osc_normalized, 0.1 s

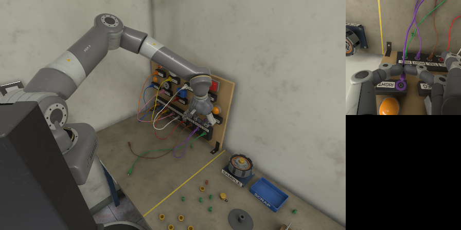R 391 -536 206, 18 -15 -97, 75 67 3, 0, tips 0 -12 158, 30 95 176, 0 11 160, -30 108 170. Base. Camera -367 -329 798, 82 -6 -58, -7 -100 0

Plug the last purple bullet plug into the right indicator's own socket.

[0.003, -0.007, -0.001, 0.000, 0.000, 0.000, 1.00, 0.000, -0.013, 0.006, 0.000, -0.006, 0.000, 0.000, 0.020, 0.014, 0.000, 0.000, 0.000, 0.000, 0.000, 0.000]
